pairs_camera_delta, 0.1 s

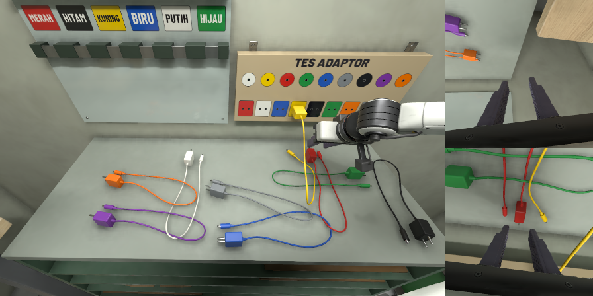R 311 -14 618, 6 16 99, -100 -6 7, 40. L -469 63 351, -22 6 97, -95 21 -23, 40. Base. Head -16 43. Camera 500, 0 -73 -68

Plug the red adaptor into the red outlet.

R: position x=+0 y=+3 z=+4 rotation rx=+0.0 ry=-0.3 rz=+0.2 | L: position x=+0 y=+0 z=+0 | base forward=+0 left=+0 turn_left=+0.0 | head pan=+0.1 tilt=-0.1
